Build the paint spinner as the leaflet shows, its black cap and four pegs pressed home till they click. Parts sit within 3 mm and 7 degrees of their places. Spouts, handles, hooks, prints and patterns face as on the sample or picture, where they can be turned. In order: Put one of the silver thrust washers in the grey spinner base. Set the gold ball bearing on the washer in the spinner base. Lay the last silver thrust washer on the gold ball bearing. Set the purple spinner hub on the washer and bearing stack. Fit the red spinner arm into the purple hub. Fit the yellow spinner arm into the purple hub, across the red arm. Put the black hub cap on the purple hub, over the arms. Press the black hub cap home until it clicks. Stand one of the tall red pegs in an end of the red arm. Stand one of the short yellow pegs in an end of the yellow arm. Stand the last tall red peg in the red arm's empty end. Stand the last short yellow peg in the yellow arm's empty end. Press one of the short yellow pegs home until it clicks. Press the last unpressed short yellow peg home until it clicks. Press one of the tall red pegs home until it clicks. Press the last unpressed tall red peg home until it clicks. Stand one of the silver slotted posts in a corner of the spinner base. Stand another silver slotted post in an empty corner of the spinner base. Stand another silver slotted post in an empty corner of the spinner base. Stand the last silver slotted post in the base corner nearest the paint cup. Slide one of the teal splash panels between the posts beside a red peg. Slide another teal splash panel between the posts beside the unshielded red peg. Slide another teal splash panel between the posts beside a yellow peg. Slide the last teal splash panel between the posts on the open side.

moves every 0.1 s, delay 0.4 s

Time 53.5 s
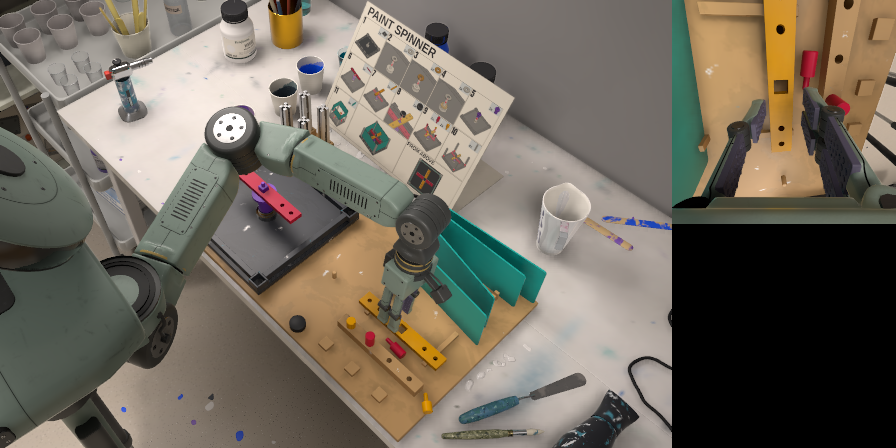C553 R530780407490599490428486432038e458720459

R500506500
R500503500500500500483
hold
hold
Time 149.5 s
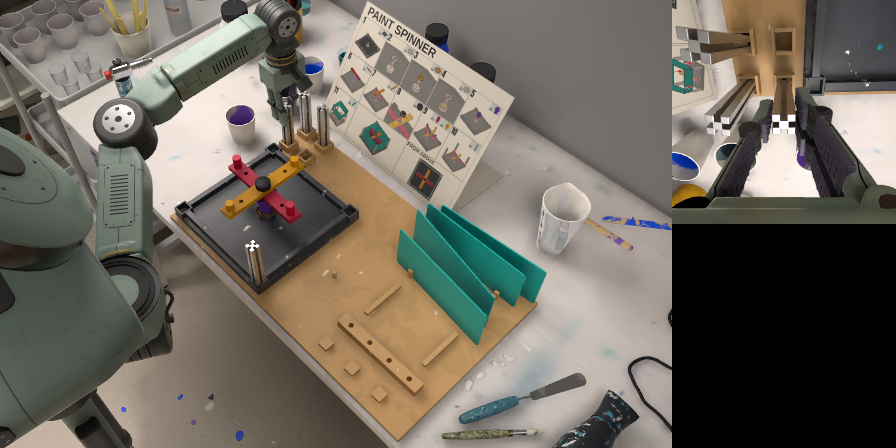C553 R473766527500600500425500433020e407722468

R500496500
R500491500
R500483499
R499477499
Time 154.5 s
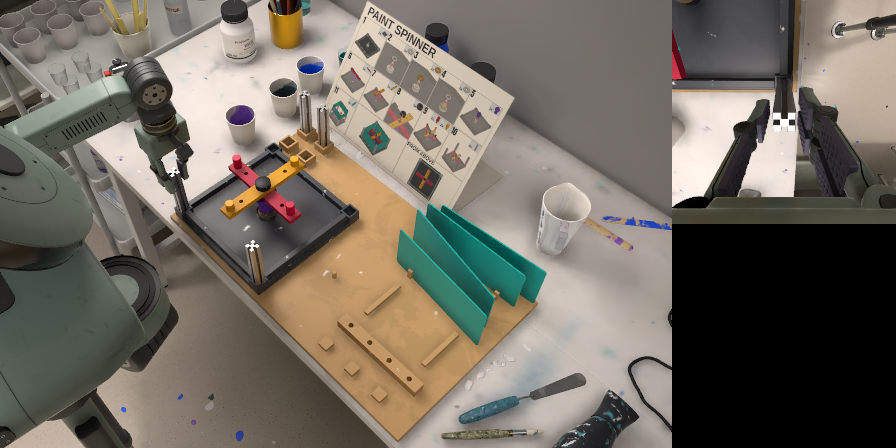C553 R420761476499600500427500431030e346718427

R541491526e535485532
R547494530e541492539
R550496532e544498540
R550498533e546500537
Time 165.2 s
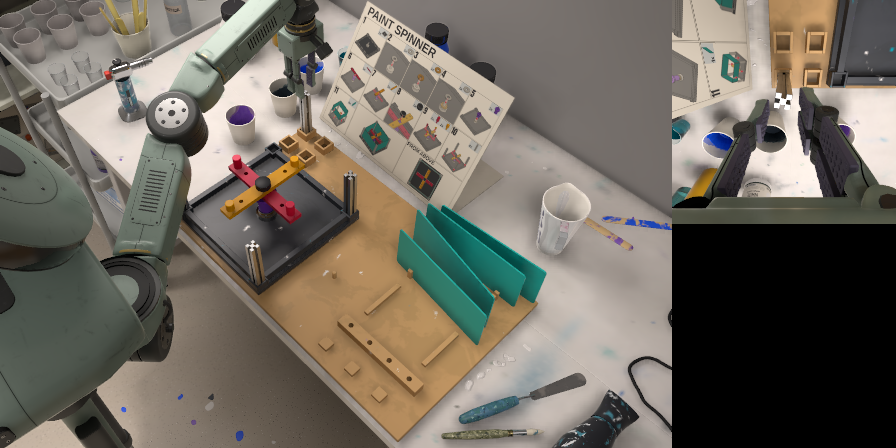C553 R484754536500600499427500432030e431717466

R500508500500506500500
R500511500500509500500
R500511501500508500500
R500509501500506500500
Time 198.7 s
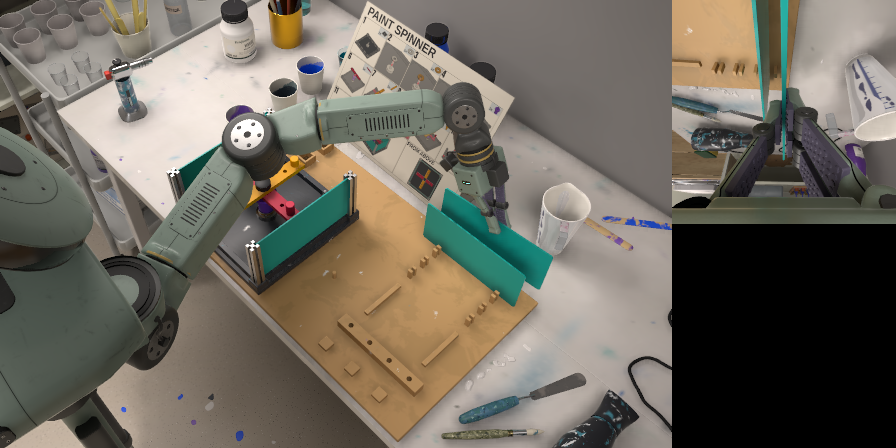C553 R576754441534589468568500573002e466717453

R455484528500501500500e461496519
R454488529499502500500
R453490530
R452492531
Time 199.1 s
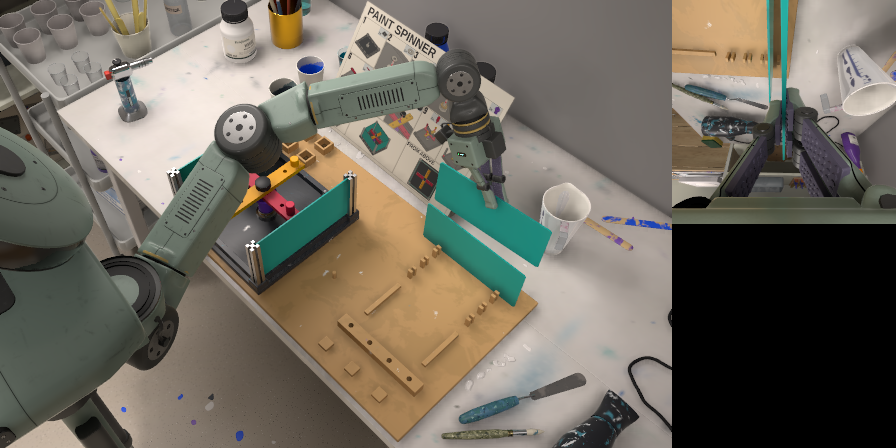C553 R570740445534589468568500573002e463711453

R452493530500502501500
R453493529
R453493530
R453493530500501500500
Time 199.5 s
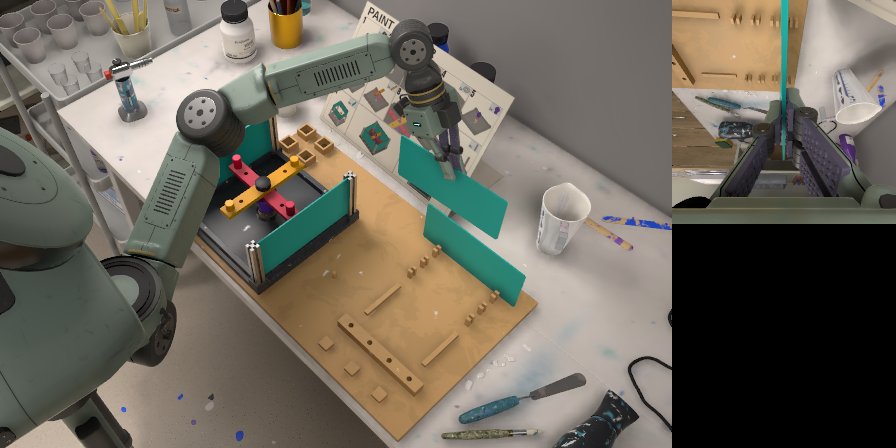C553 R551734456534588468569500572002e446709460

R454493530500502500500
R452494531
R454494530
R453495530500501501500
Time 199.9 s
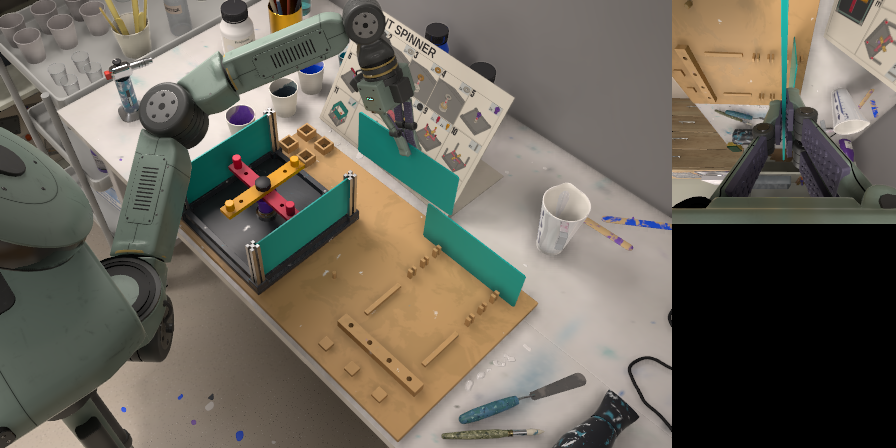C553 R531731468533588467570500571002e430709463

R454496529
R454498529500501500500
R458501527500501500500
R465505522
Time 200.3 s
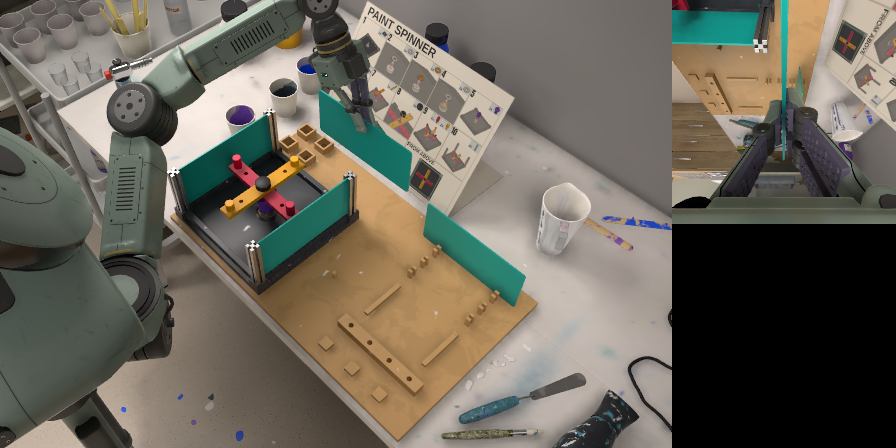C553 R511728481533588467571500570002e417709464

R477508515500501501500
R490509507
R497507502
hold
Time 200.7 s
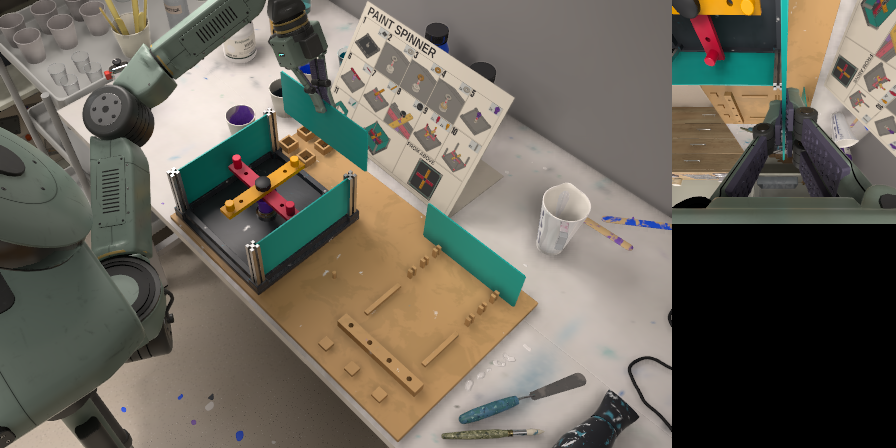C553 R493727492533588466572499569002e407711464

R500500500
hold
hold
hold
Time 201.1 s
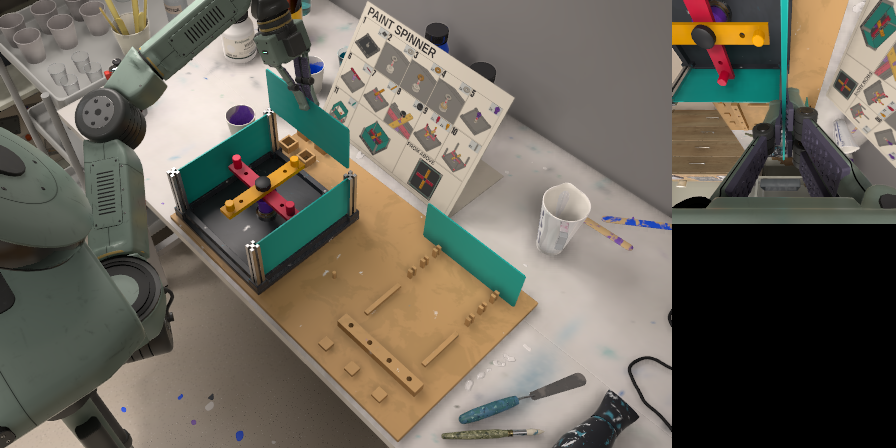C553 R486730496532588466573500568002e403713464

R500501500
R500503500501500501500
R500503500502500502500
R500502500
R501503499501500501500
R501504499501500501500
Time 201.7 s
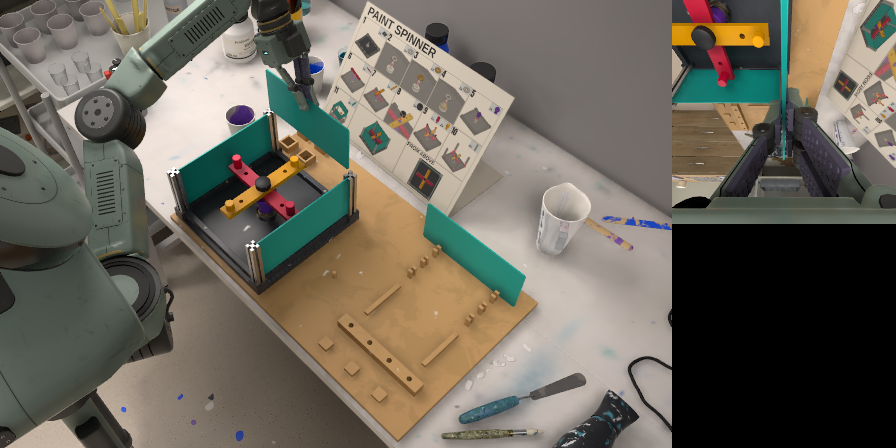C553 R487731496532589466573500569002e403713464

R503505497
R503505496
R502506498
R500506501499500499500
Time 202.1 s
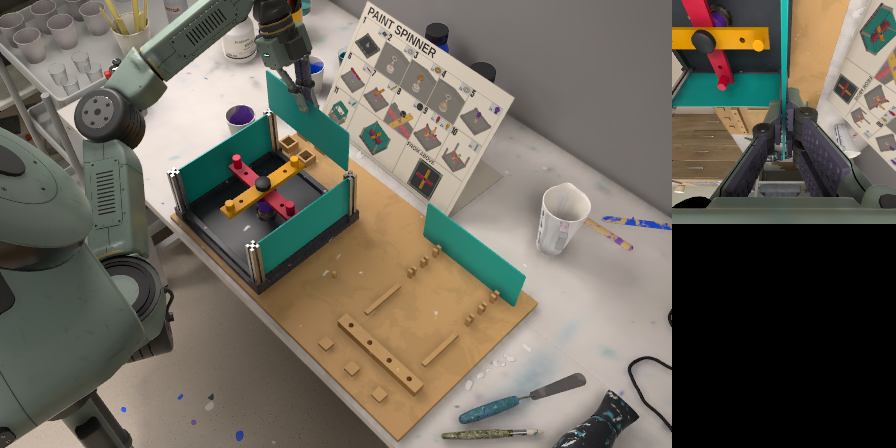C553 R487732496530590468573500569002e403712464

R498507503498500498500
R496508503498500497500
R497505503498500498500
R499502501
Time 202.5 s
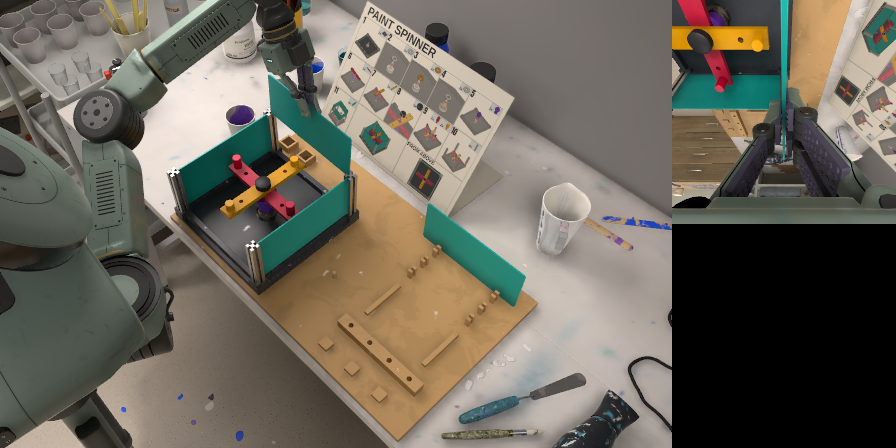C553 R488734495529590469573500569002e403713464

hold
R500500500
hold
hold
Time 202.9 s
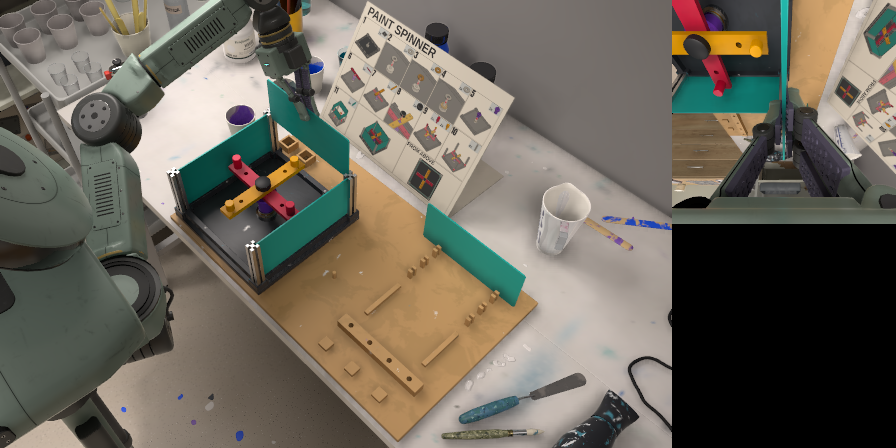C553 R486737496532588466573500569002e401716465

R500504500
R500510500
R500519500e494514503
R499526500
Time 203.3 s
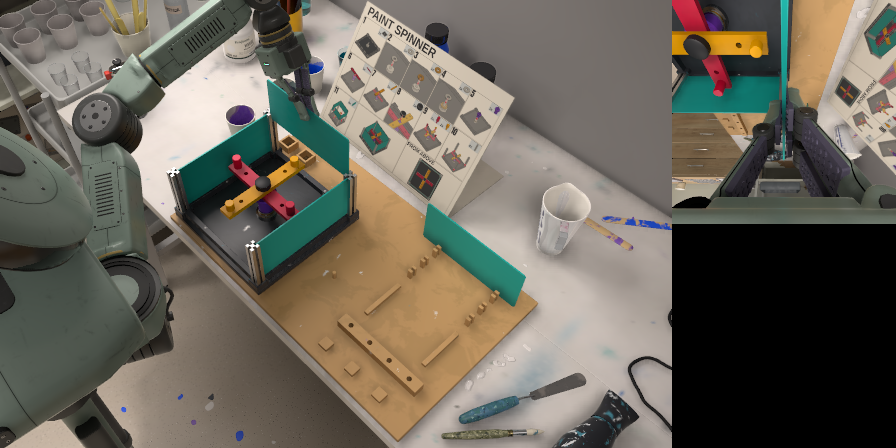C553 R486737496532588466573500569002e401716465

R500531500
R500533500
R500532500
R500529500
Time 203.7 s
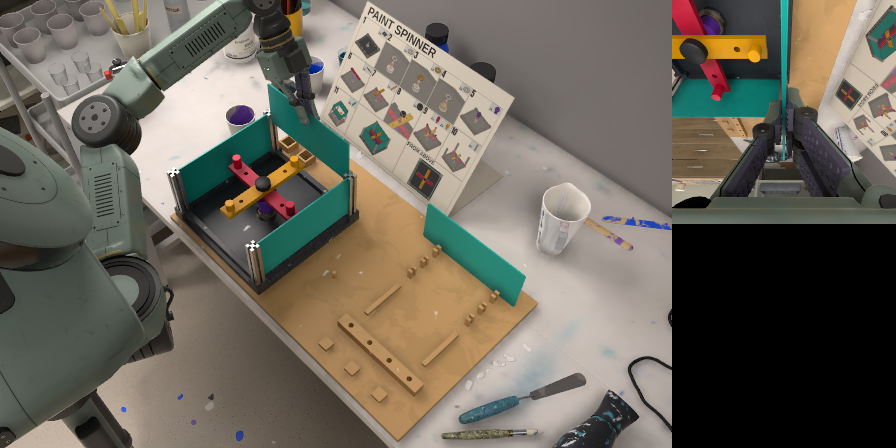C553 R487741496532588466573500569002e400718465

R500522500
R500515500
R500506500
R499503500500500500510
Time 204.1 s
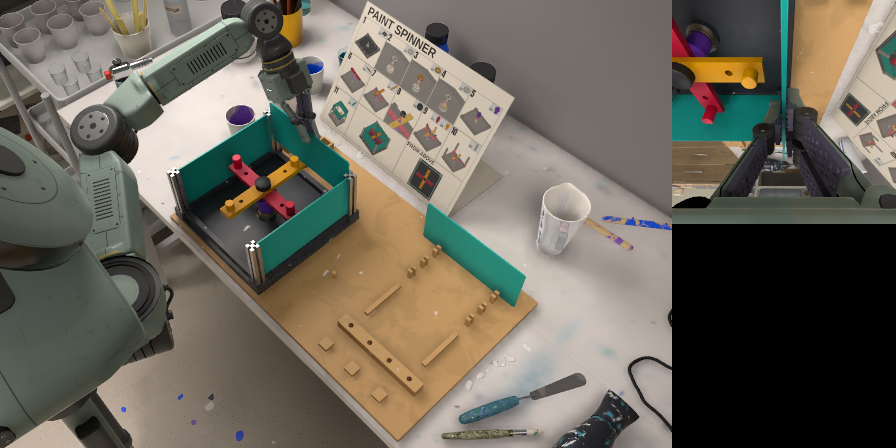C553 R487754496532588466573500568002e397726466

R499501500500500500508
hold
hold
R500499500
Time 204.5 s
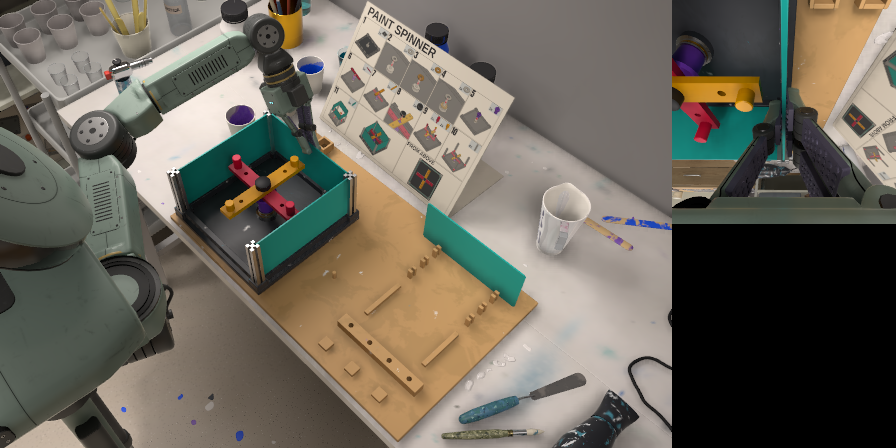C553 R487761496532588466573500569002e395729467

R500494500
R500486500
R501476500
R502470499
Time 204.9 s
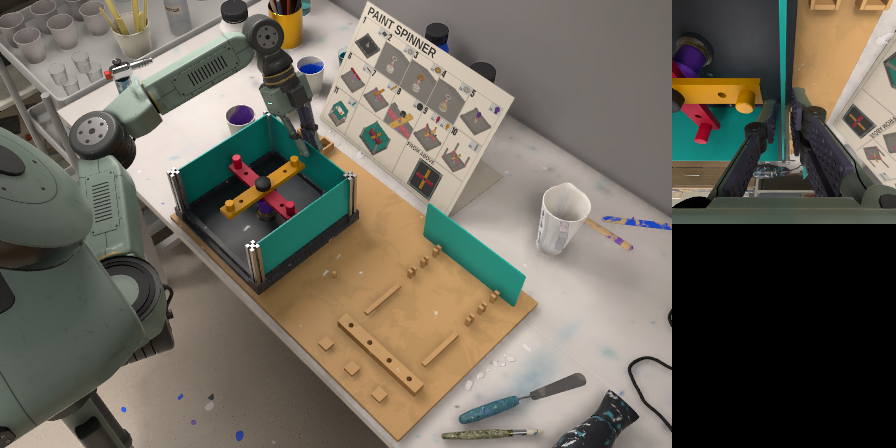C553 R486761496532588466573500569014e395729467

R510474493
R520482486501500501500
R532491477502500502500
R541494471503500503503
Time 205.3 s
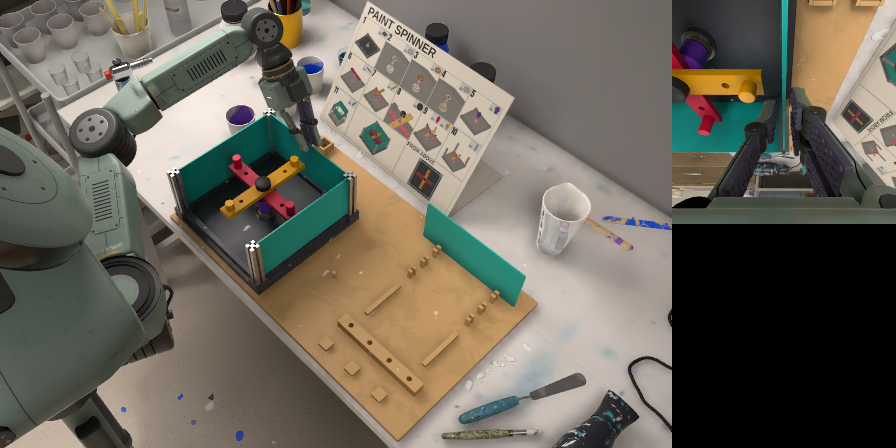C553 R486756496532588466573500569014e396726466

R546498467503500503500
R547500467503500502500
R548501466503500502500
R548501466503500502500
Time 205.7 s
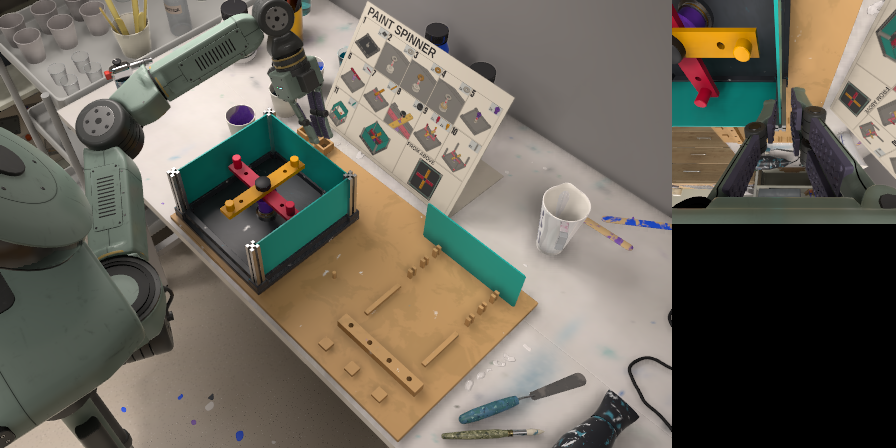C553 R494748491531589467573500569014e402721466

R548502466503501502500
R546503468503500502500
R547503467503500502500e543496493
R546504467503500502500
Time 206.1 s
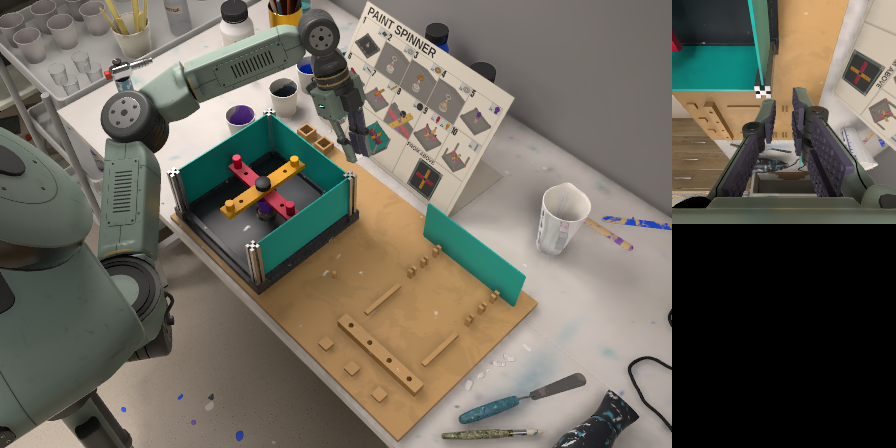C553 R513748478527592471573500568017e415716467

R548505466502500502500
R548505467503500502500
R546507467503500502500
R546508467503500502500
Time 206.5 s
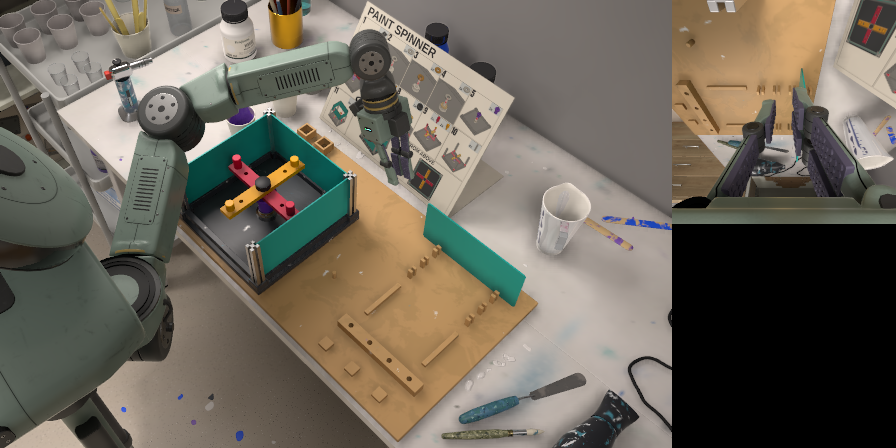C553 R533749464523594475573500568017e432713465

R541511471503500502500
R535513476
R521514486501500500500
R509513494
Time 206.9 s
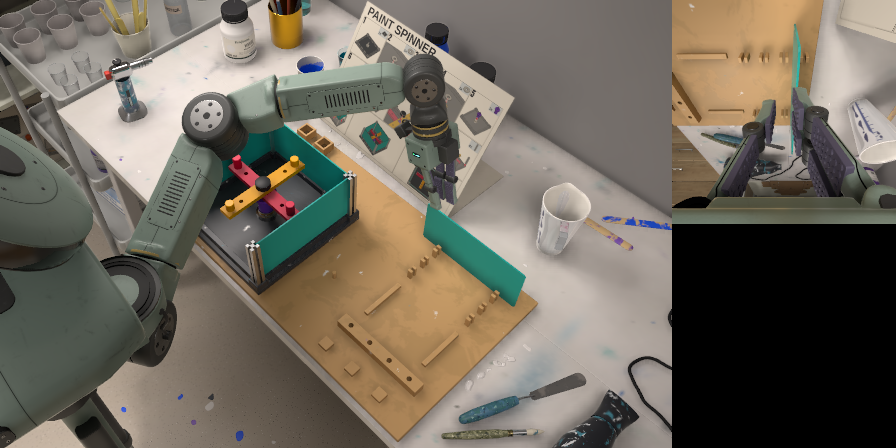C553 R553751450520596478574501568017e452711458

R502508499
hold
hold
R500506500
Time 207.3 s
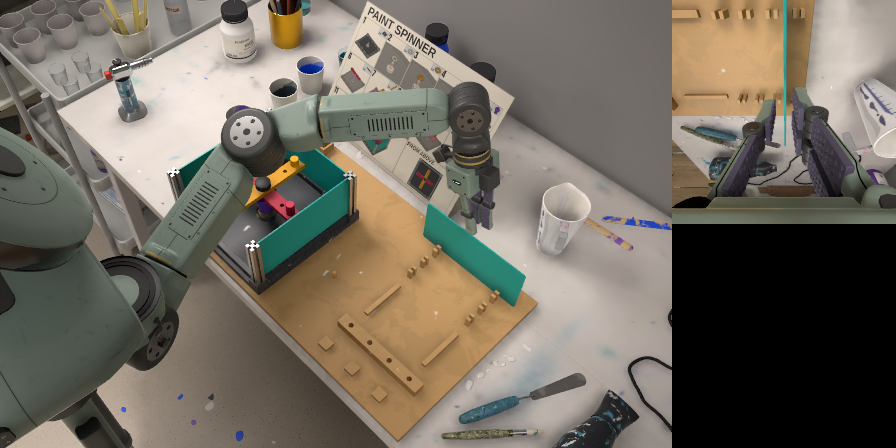C553 R567756441517597480574501567017e467713451

R500513501501499500500
R500522501
R500526501
R500524500
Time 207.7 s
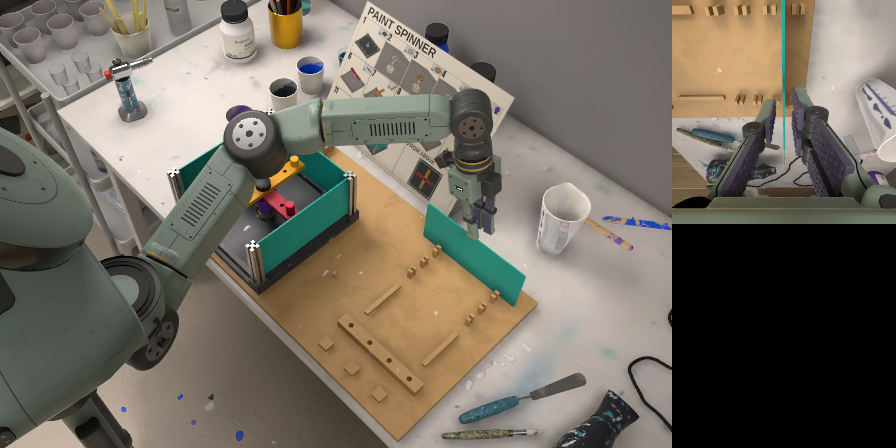C553 R567758440517597481574500567017e468714451

R499518500
R499510499
R500505500
hold
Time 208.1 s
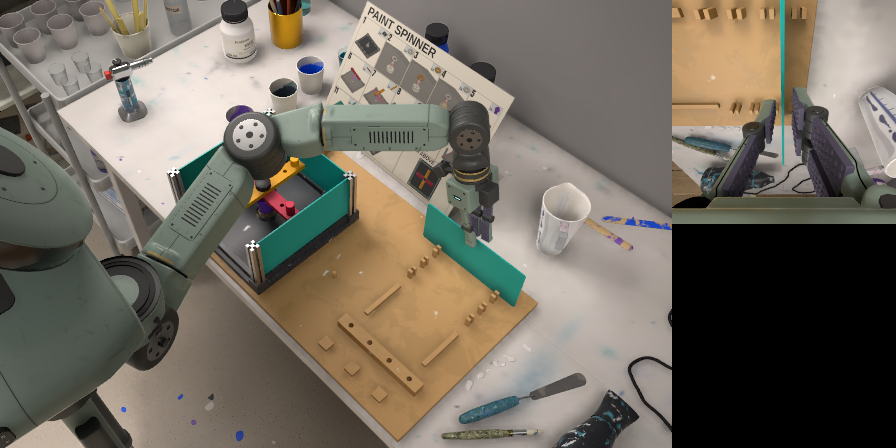C553 R567766441517597482573500568017e467717453

hold
hold
R500499500500500500483
hold
